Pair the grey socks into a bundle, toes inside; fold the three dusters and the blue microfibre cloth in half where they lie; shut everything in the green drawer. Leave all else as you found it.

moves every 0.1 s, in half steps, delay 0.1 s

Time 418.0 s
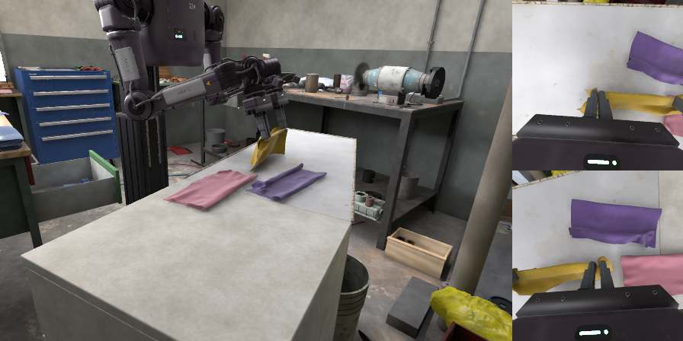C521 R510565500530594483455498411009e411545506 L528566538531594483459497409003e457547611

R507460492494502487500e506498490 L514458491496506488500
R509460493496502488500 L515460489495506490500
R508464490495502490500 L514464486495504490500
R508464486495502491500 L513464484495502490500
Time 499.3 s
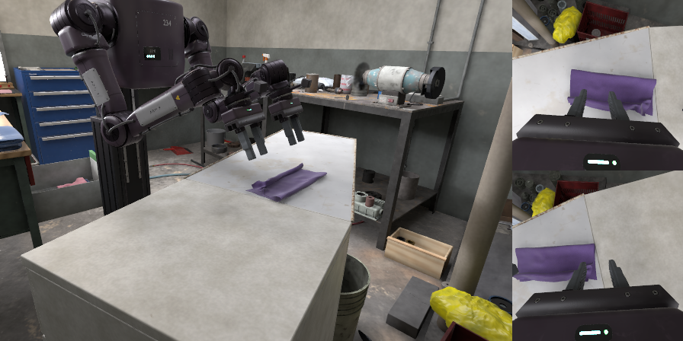C521 R502566446538589476441504419041e406557476 L532566485537590477441504419040e464555563

hold
hold
hold
hold
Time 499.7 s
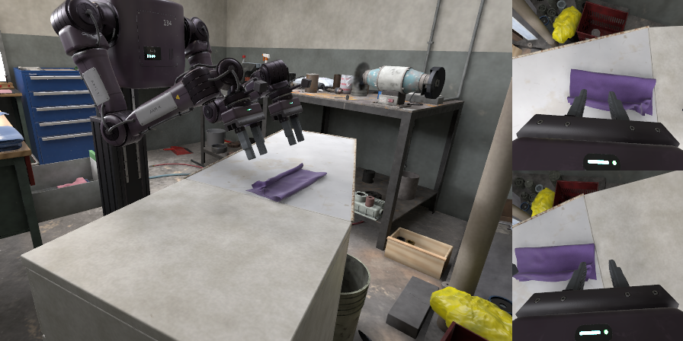C521 R502566447538589476441503419041e405557475 L533566485537590477441503419040e464555562

hold
hold
hold
R521516506504500506500 L523516507504500506500
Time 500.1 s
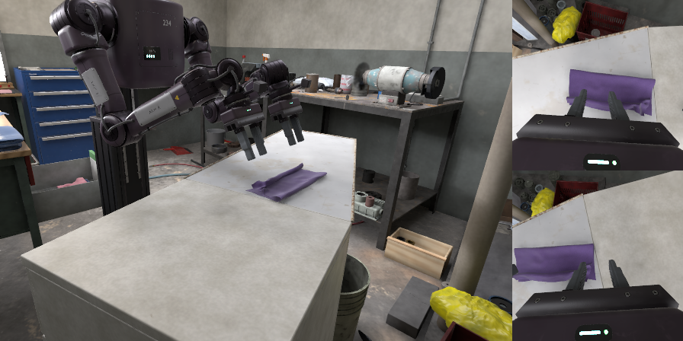C521 R502566446538589476441503419041e405557475 L532566485537590477441503419040e464555561

R543534510508502512500 L545534511508502512500
R552540510509502514500 L551542512508502514500
R546538509509502514500 L547540512508502512500
R537534510510502513500 L539534511508502512500
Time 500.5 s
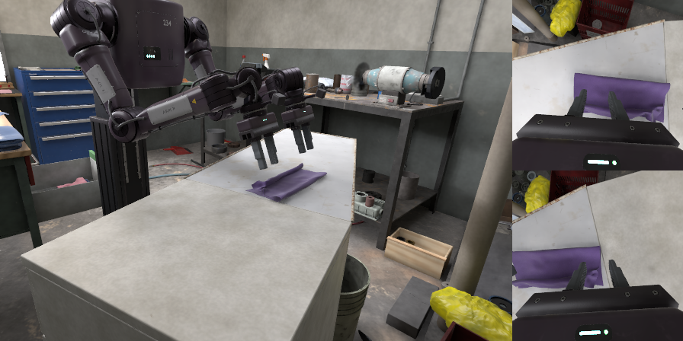C521 R512573448529594481440503420041e413553473 L542573486529594482440503420040e467553558

R533532509510500513500 L534532511508502512500
R529532507510500513500 L528532506510502513500
R525532503508502512500 L524530505510500513500
R517530500508502512500 L518528503508500512500
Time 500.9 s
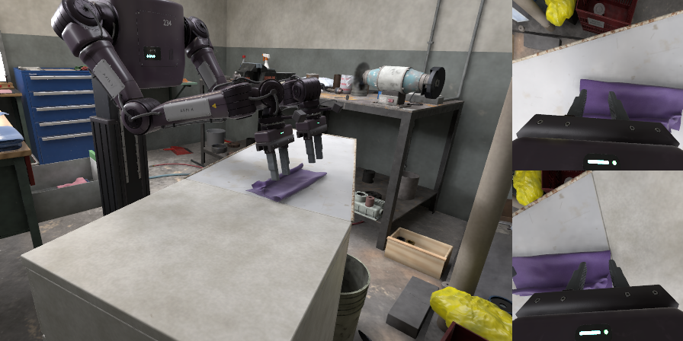C521 R519581449519597488439503421041e422547471 L550581488519598489439503421040e474547554

R511526500509502514500 L513528501508502512500
R506526500508502512500 L506528500506502511500
R503526499507500509500 L504526500506500511500
R501524498505498509500 L501524498505500510500
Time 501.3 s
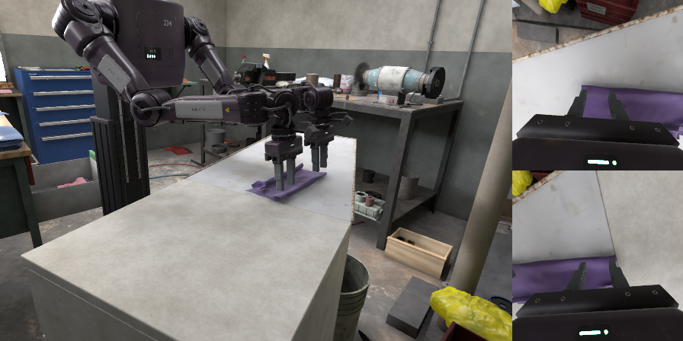C521 R522588449509599495438502422041e429541470 L553588488510599494438502422040e479542551

R500520500505500509500 L501520498505500509500
R497516501503500508500 L497516501506500507500
R496512500502500505497 L497510501504500506500
R496510500502500505500 L496510500502500505500
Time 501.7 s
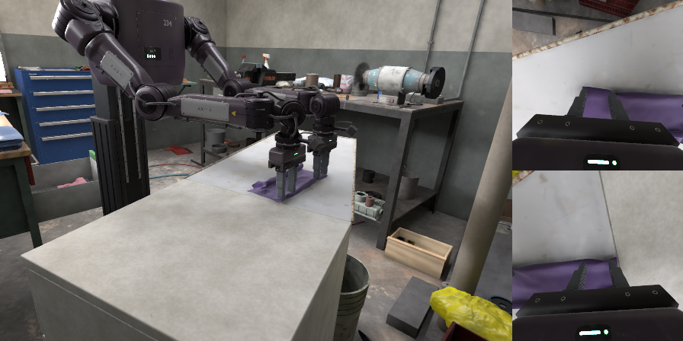C521 R523593449503600498438500422041e433536469 L553593488503600499438501422040e483536548

R498506499502500505500 L496508500502500505500
R497502501503500503500
hold
L497500503
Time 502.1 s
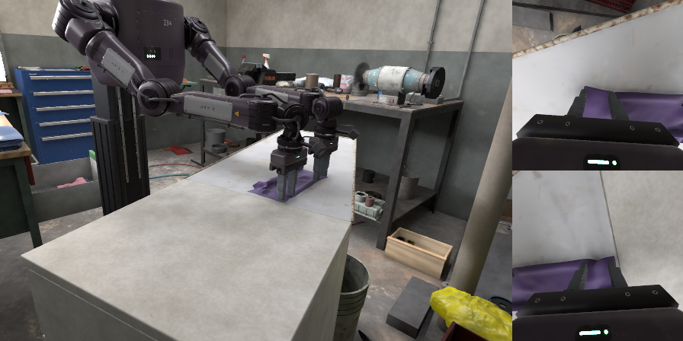C521 R523594449500600500438500422038e435533468 L553594487500600500438500422040e485533547

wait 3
R497502501500500500497 L496500500500500500497
R499502504
L494500498
R499500504 L494500498
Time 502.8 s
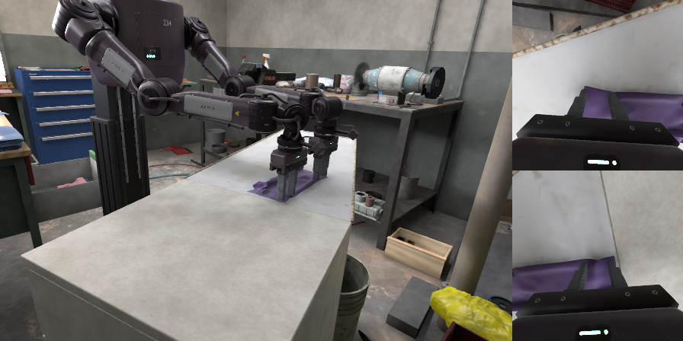C521 R523594449500600500438500422038e435533468 L553594487500600500438500422040e485533547

R499500504500500500497 L494500498500500500497
R499500504 L494500498
R500500504500500500497 L494500498500500500497
R500500504 L494500498
